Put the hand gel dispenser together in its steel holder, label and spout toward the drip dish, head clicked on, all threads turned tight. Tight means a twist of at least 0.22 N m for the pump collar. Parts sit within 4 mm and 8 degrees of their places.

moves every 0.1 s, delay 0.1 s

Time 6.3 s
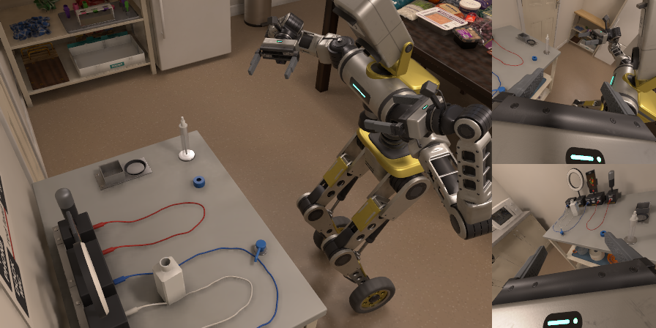C543 R518685544463530412411516543110e532707653 L582662468436536567570491571110e638711425

hold
R500498500 L500498500
R500493500e500493500 L500493500e500493500
R500485500e501485500 L500486500e499486500
R500479500e501478501 L500479500e499480500
R500475500e499476499 L500475500e502474500
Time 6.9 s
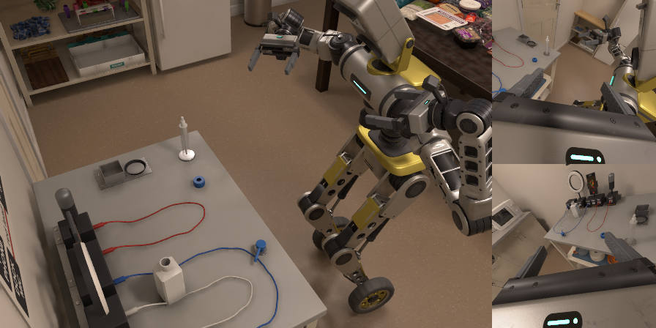C543 R518681544463530412411516543110e532704653 L582657468436536567570491571110e639707425

R500472500e497476497 L500472500e504471500
R500473500e498476498 L500474500e502473500
R500476500e499477500 L500476500e500476500
R500479500e500479500 L500478500e499479500
R500480500e500479500 L500479500e499479500
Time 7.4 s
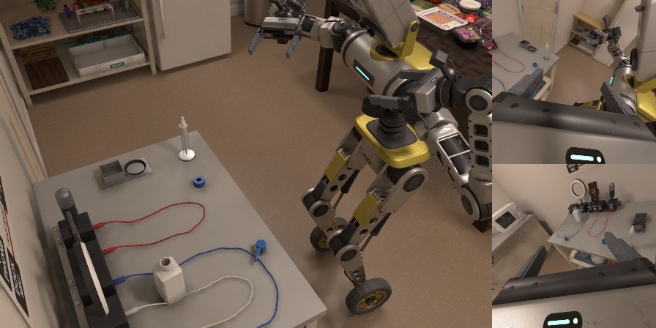C543 R518667544463530412411516543110e531691652 L582643468436537567570491571110e640693425

R500481500e501480501 L500481500e499481500
R500480500e501479501 L500480500e500481500
R500479500e500478500 L500479500e500479500
R500481500e500481500 L500481500e500481500
R500487500e503484503 L500486500e497488500
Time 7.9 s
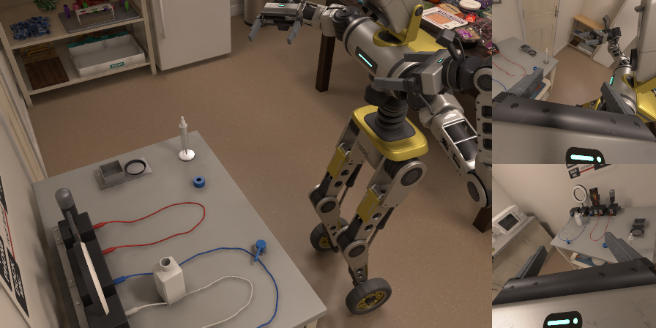C543 R518656544463530412411516543110e531680652 L582632468436536567570491571110e639682425

R500494500e504490503 Le496495500
hold
hold
hold
hold
hold
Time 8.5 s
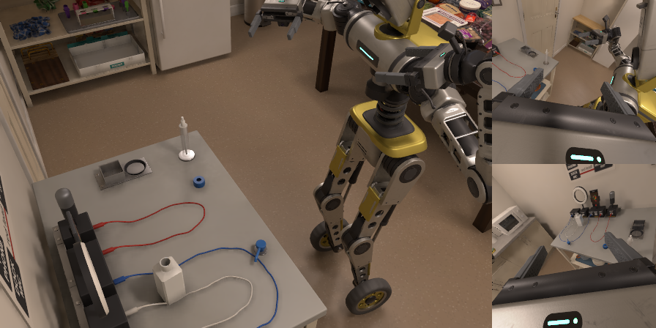C543 R518654544463530412411516543110e532675653 L582630468436536567570491571110e638679425

B505500494
B514500481
B526499467
R497501500 B536498454
L496500500 B544498443
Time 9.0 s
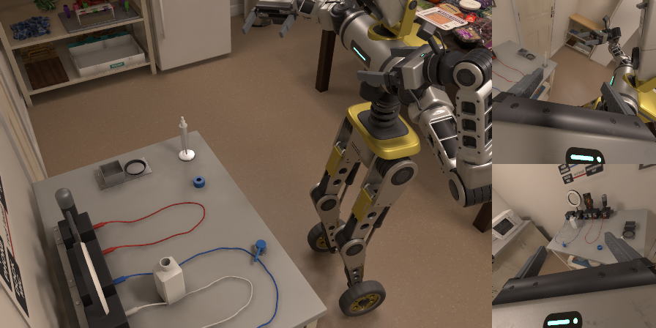C543 R511653549457530415414516549110e532675656 L570630468440536572574491566110e626679423

R499500501 B550497434
B554497428
L499500501 B557496426
B556496427
R500500501 B553496430
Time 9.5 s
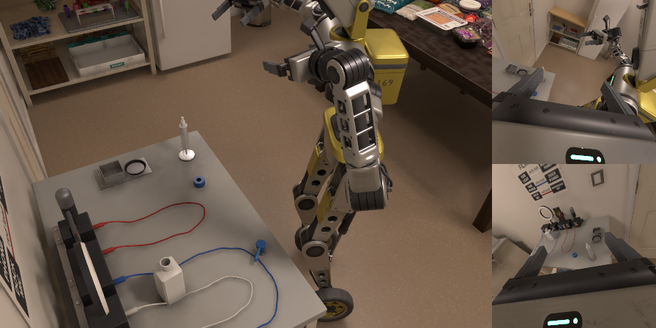C543 R485653570437530429430516569110e533675667 L521630477461536585589491545110e568679418

B548497436
B542498445
B534499456
R501500499 B523499469
B512499483
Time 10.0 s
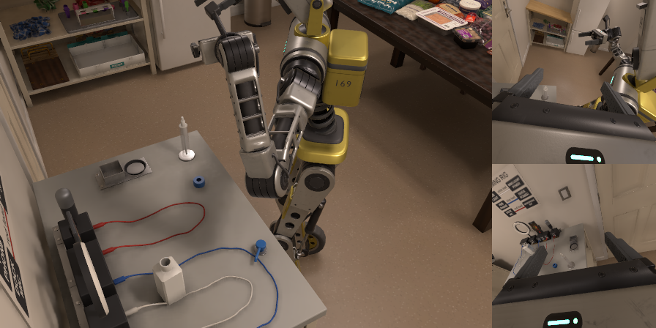C543 R469654592423530444446516582110e537675678 L484630493480537591596490526110e514679427

R502499498 L504499498
hold
hold
hold
L499500501
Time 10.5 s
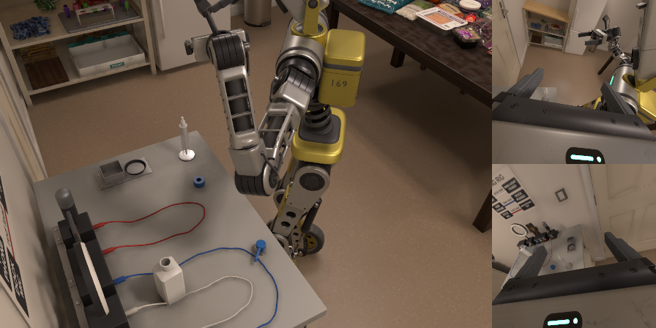C543 R468653593422530445447516583110e537675679 L482630494481536591597491524110e508679429

hold
hold
L497512489499494500500
L493525478498487499496
L490533471497483499500
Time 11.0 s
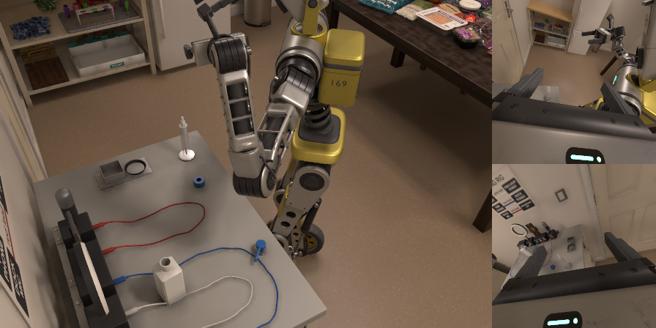C543 R468653594422530445447516583110e537675679 L481633492475537589595491530110e507681430

L490536468497482499500e501534511
L490536468497481499500e514532507
L490535468496480499496e523528504
L491534469495480499500e526525504
L492533470496481498497e527524505
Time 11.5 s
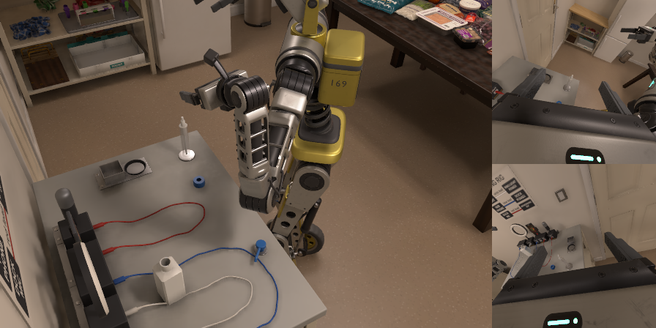C543 R468653593422530445447516583110e537675679 L476652474447542574579492561102e510700435

L492531471497481498500e529522506
L492530472497481498500e532520506
L493528473497481498500e534517506
L494527474497481498496e536514507
L494525475497480497500e538511507
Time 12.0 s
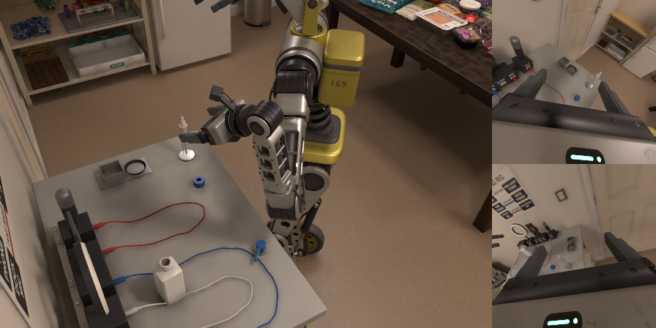C543 R468653593422530445447516583110e537675679 L472669459427548548552493585095e526712439

L495524476498480497500e539507508
L495524476498481497500e540505508
L495524476498481497496e533505510
L496525475498481497500e523508513
L496526474498480498497
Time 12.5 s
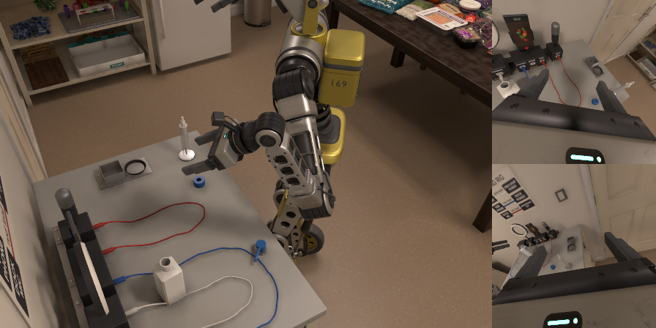C543 R468653593422530445447516583110e537675679 L469682446417554518518495598091e546716443

L495528472498480497500
L495529472499481497500
L496531471500481497500
L497532469500480496496
L496533468500480496500
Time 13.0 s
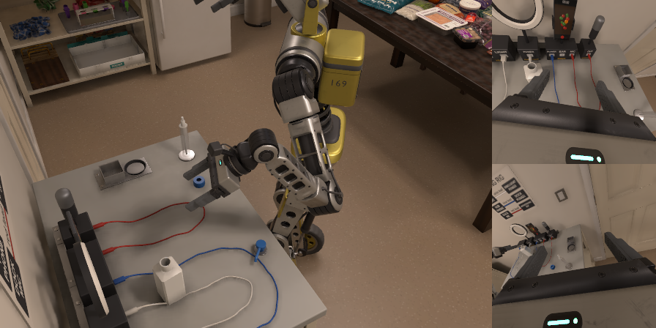C543 R468653593422530445447516583110e537675679 L467698431420558487481497598084e554721452

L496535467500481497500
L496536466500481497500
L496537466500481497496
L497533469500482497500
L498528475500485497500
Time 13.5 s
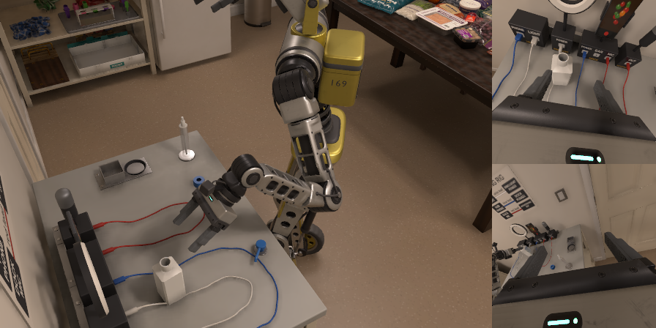C543 R468653593422530445447516583110e537675679 L465717413433563460448499586080e554726458

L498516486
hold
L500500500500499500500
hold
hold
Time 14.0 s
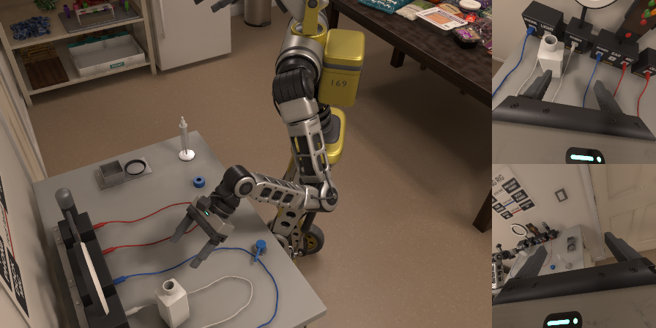C543 R468653593422530445447516583110e537675679 L465722407439564453439500579080e552727459

hold
hold
L503499487500499500500
L506499474500498500500
L508500466501496500500
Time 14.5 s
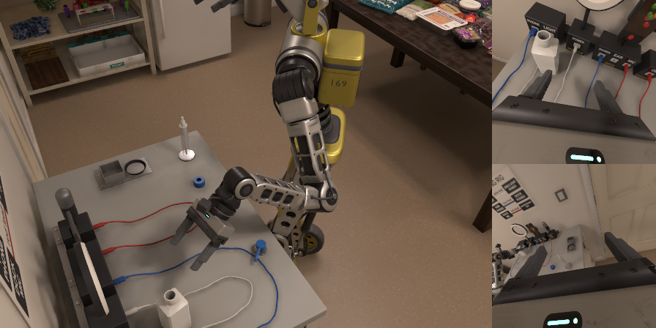C543 R468653593422530445447516583110e537675679 L466722404440564453438500579080e552727458

L509501463501495500500
L508499466500495500500
L507499472
L504500484500498500500
L502500495
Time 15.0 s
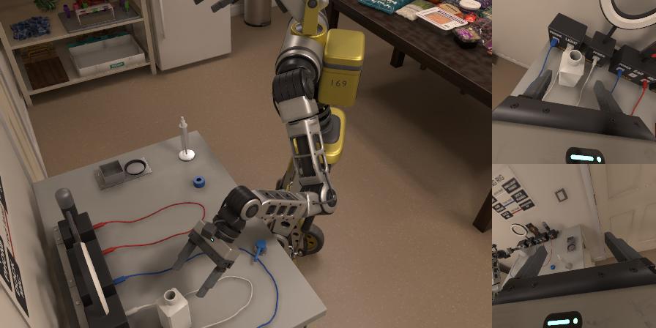C543 R468653593422530445447516583110e537675679 L470722387443565449433499574080e550724453

hold
hold
L492509493499500500500
L484519486
L480524482
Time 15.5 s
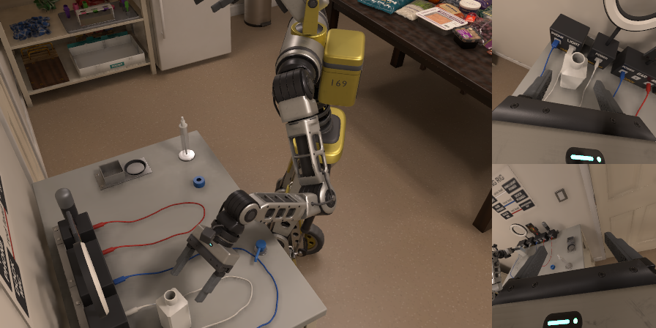C543 R468653593422530445447516583110e537675679 L468725385443564449433500574080e549723452

L480524482
L482520484
L486516488
L490511491
L494508494
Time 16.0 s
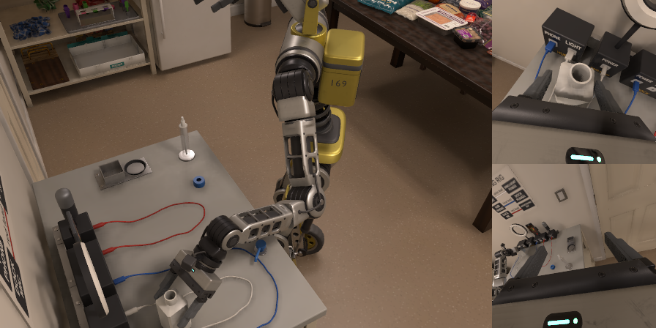C543 R468653593422530445447516583110e537675679 L459735376443564449433500574080e542723450

L496504497
hold
hold
L500499500500500500460
L500500500500500500460
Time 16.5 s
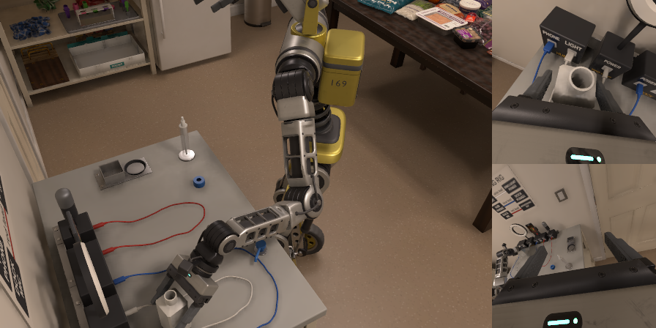C543 R468653593422530445447516583110e537675679 L457737375443564449433500574079e540723449

L500500500500500500460
L500500500500500500490
L500498500500500500490
L500486500500500500490
L500473500
L500466500
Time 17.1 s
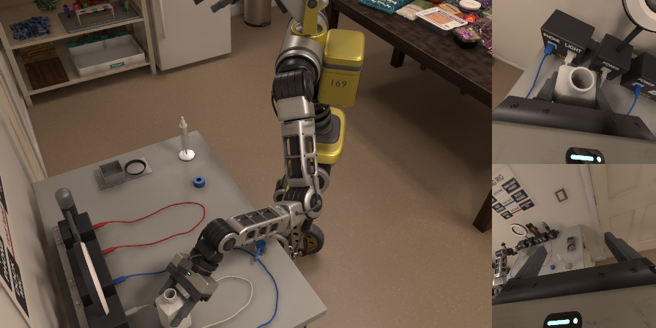C543 R468653593422530445447516583110e537675679 L457733375443564449433500574054e540722448

L501469500
L500480500
L500492500
hold
hold
L492499515500505500500
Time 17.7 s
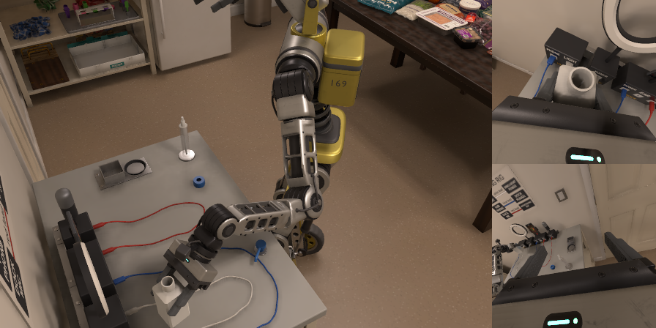C543 R468653593422530445447516583110e537675679 L457723375443564449433500574054e539718445

L484499531500511500500
L478498543500515500500
L475498550500518500500
L473498553500519500500
L473499554500519500500
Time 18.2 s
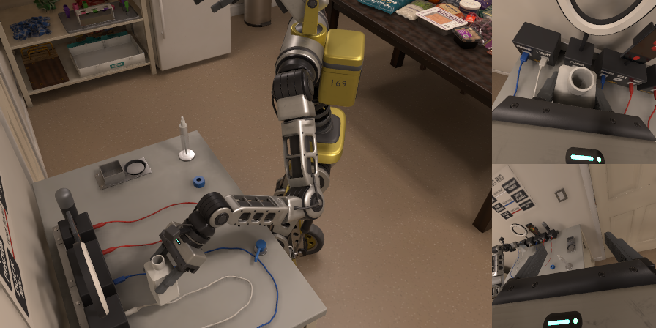C543 R468653593422530445447516583110e537675679 L449723392434564461449500586054e540720446

L474498554500519500500
L474497553500520500500
L475497552500520500500e489500498
L477498550500520500500
L478498547501520500500
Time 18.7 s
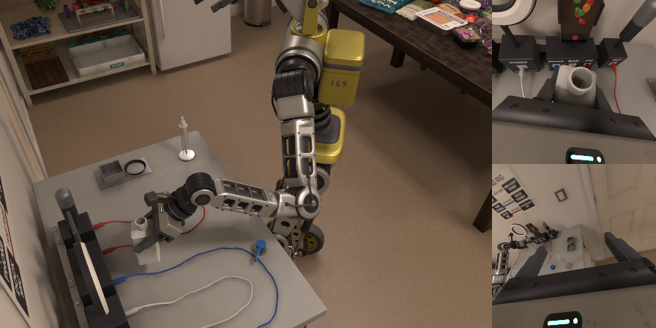C543 R468653593422530445447516583110e537675679 L434722420425565486483501598054e537720446

L479498545501520501500
L481498543500520500500
L481498542500520500500
L481498542500520500500
L481498543500520501500
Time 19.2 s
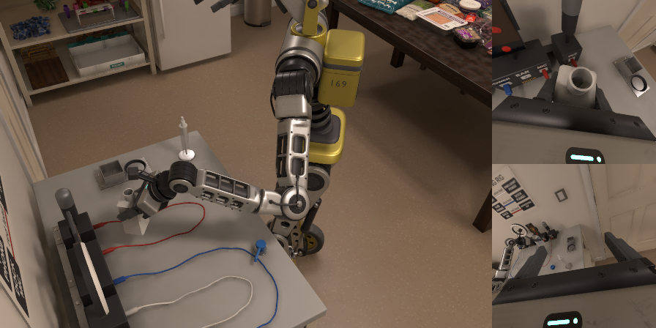C543 R468653593422530445447516583110e537675679 L423722444425565515520500598054e529717443

L481497545500520501500
L480497547500519500500e470493501
L479497548500519500500e465494505
L478498550501520500500e463494509
L477498551501520500500e460495514
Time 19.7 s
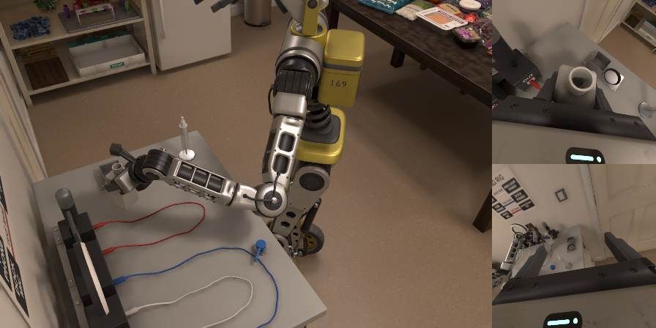C543 R468653593422530445447516583110e537675679 L412721469436565541554500584054e514713442

L477497552500519500500e458497521
L477497553500518501500
L477497552500518501500
L480500547500517500500
L484504539500515500500
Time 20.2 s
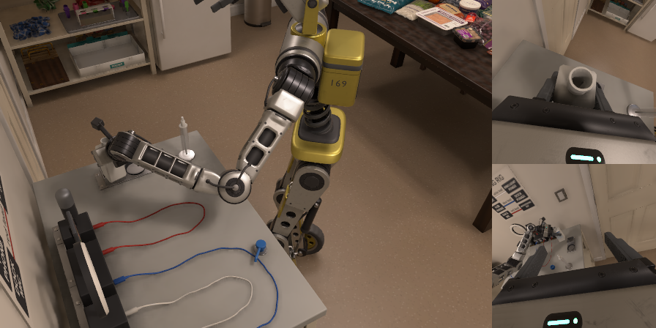C543 R468653593422530445447516583110e537675679 L399721497454565561580500560054e492710454

L490514525501510500500
L495522511
L498526502
L500525499
L501519500
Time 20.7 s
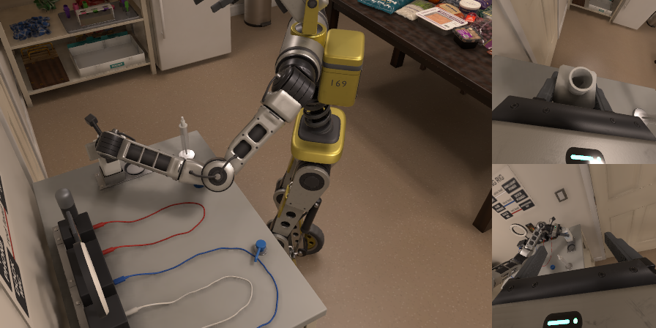C543 R468653593422530445447516583110e537675679 L394730509464564568588499547054e484711463

L501513500
L500506500
hold
hold
L500501500500500500524
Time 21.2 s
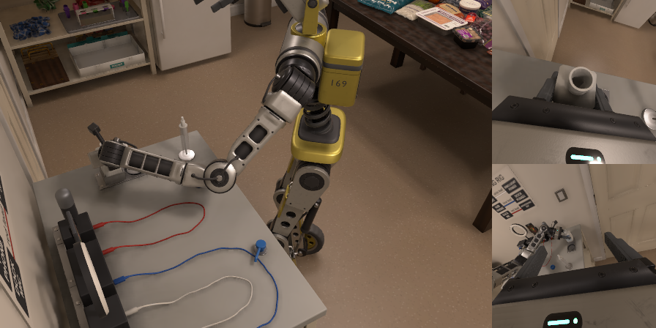C543 R468653593422530445447516583110e537675679 L394736509464564568588500547054e485712463

hold
hold
hold
L503495494500500500497
L508485484e506499490
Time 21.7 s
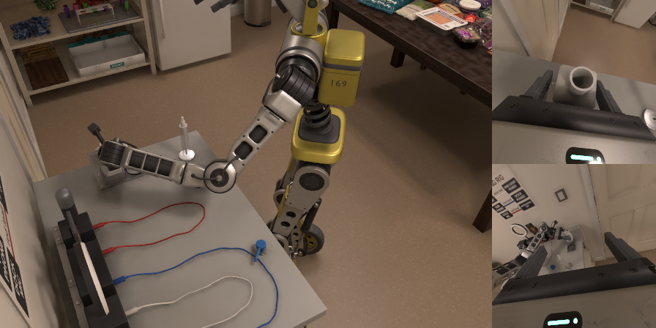C543 R468653593422530445447516583110e537675679 L394736509464564568588500548078e485712463

L513476475500500500497
L515472471
L515468475500501500495
L513462483
L516457494501502500494
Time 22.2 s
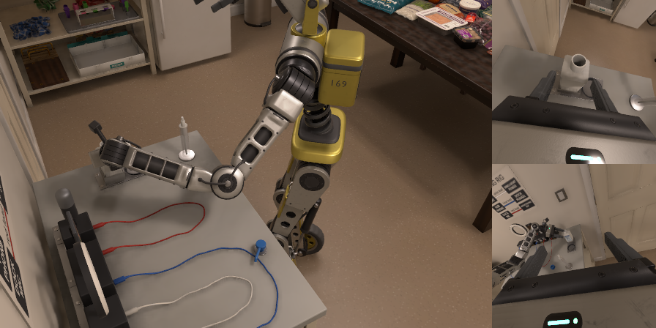C543 R468653593422530445447516583110e537675679 L401724497464564568588500547067e490709454

L522455505502504501500
L530460514502505501494e507496491
L539471521502505501500e513503492
L546483524502504500496e520508491
L549493525502504500500
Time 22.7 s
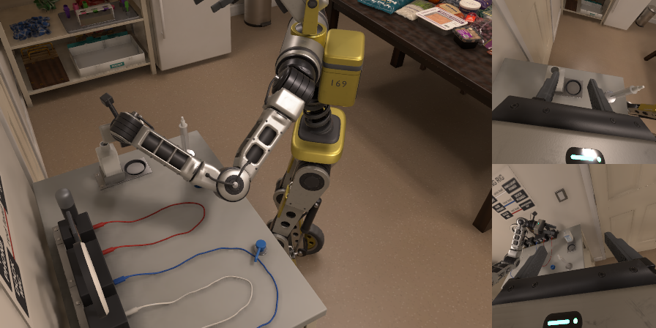C543 R468653593422530445447516583110e537675679 L415703500467562571591500542055e494706448

L550500526502504500497
L550505526502503500500
L549509525502503500495
L547514525502504501500e530520503
L540520521502504501495e530522507
